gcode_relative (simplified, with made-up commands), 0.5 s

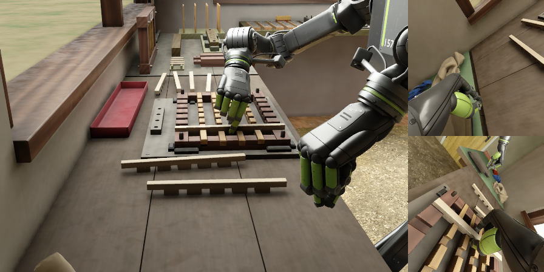R 448 -91 29, 26 5 -96, 17 98 10, 2, tips 15 35 124, 16 58 126, 7 45 63, -10 43 56, -22 42 51. L 443 357 85, -1 -1 -100, -100 -1 1, 0, tips 14 -38 123, 19 -49 125, 6 -44 68, -10 -41 60, -21 -40 55. Base. Camera 705 836 378, -19 -91 -36, -98 20 -1

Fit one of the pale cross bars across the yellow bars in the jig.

T1 G91 G1 X0.1 Y-0.3 Z-3.5 A0.1 B-0.3 C0.0 S0.0
T2 G91 G1 X0.1 Y0.1 Z-0.1
